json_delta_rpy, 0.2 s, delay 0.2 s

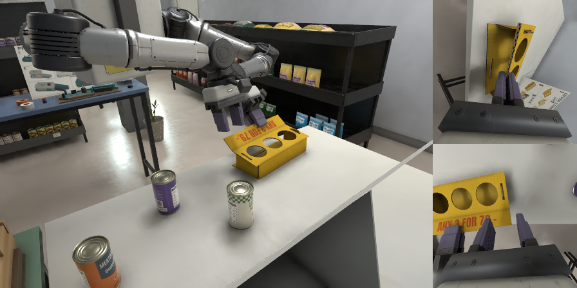R 546 4 128, 27 -2 -96, -5 -100 0, 42. L 537 139 81, 72 -6 -69, 69 -5 72, 4. Base. Camera 999 -463 411, -65 60 -46, 69 72 -6

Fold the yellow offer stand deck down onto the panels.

{"right": {"position": {"x": 20.2, "y": 22.9, "z": -13.5}, "rotation": {"roll": 0.3, "pitch": 7.1, "yaw": 0.0}}, "left": {"grip": 0.00}}
